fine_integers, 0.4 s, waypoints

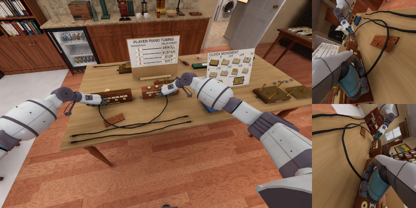R 781 -174 844, 46 2 -89, -1 100 2, 0, tips 26 44 133, 27 71 136, 9 56 79. L 752 324 844, 45 5 -89, -12 99 -1, 0, tips 26 -43 134, 28 -70 136, 9 -56 79. Base. Head -8 50. Camera 151 -11 1502, 64 -9 -77, -14 -99 0
78140,-17405,84450,-71,26616,231,0,2556,4366,13336,2747,7070,13606,859,5605,7876,75185,32392,84366,-1609,26708,263,0,2557,-4327,13361,2763,-7035,13552,891,-5552,7866,0,0,0,-1384,8727

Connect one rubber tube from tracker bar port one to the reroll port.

78252,-17549,84358,-55,26778,-213,0,2662,4777,13201,2828,6390,13231,862,5606,7952,75359,32432,84280,-1515,26910,662,39,2545,-4760,13228,2863,-6387,13170,893,-5561,7869,-10,9,-1,-1377,8728
